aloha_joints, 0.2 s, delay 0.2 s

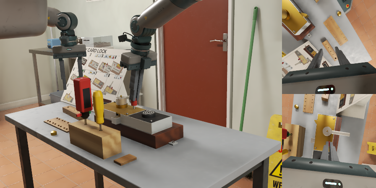R joints 85 9 -117 97 -99 49 2, 522 92 128, -1 25 -97, 100 1 0, 5. L joints 67 70 -93 122 -111 73 -65, 446 388 142, 0 0 -100, -87 50 0, 54. Torso joints 928. Base. Camera -209 -780 417, 64 73 -24, 74 -67 -5
[1.167, 1.218, -1.627, 2.123, -1.934, 1.279, -1.131, 0.42, 1.492, 0.149, -2.037, 1.695, -1.729, 0.857, 0.027, 0.04, 0.928, 0.000, 0.000, 0.000]

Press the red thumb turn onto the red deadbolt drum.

[1.166, 1.218, -1.627, 2.123, -1.934, 1.279, -1.131, 0.42, 1.462, 0.141, -2.048, 1.669, -1.749, 0.844, 0.023, 0.00, 0.928, 0.000, 0.000, 0.000]
